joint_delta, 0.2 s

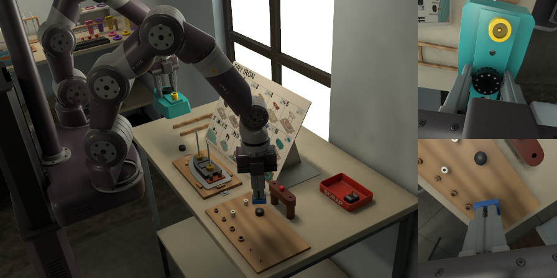R joints 29 14 27 106 -1 32 93, 365 -360 957, 0 -1 -100, 86 -51 1, 4. L joints 0 -2 23 115 0 44 -90, 359 189 1041, 0 1 -100, -100 0 0, 42. Torso joints 716. Base. Camera -113 -1151 1664, 36 79 -51, 88 -46 -10

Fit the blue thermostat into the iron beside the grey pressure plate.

R432439487543510536510496 L501499499500501501498490 B500500500
